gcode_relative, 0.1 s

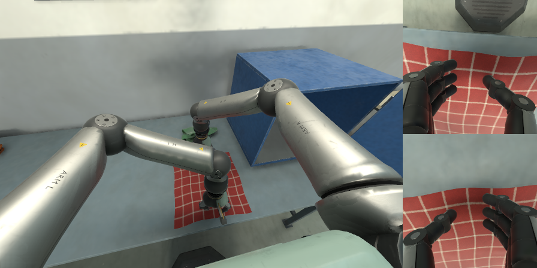R 605 -125 48, 0 -3 -100, -4 -100 3, 40, tips 0 -30 145, 23 28 147, 0 28 147, -23 28 147. L 326 -115 50, -1 -4 -100, 3 100 -4, 40, tips 0 29 145, 23 -28 147, 0 -28 147, -23 -28 147. Base. Head -12 45. Camera 136 -18 693, 69 -15 -71, -21 -98 0

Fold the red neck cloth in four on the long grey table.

T1 G91 G1 X-0.3 Y0.3 Z-5.5 A0.0 B0.0 C0.0 S39.8
T2 G91 G1 X0.1 Y-0.3 Z-6.0 A0.0 B0.0 C0.0 S39.6
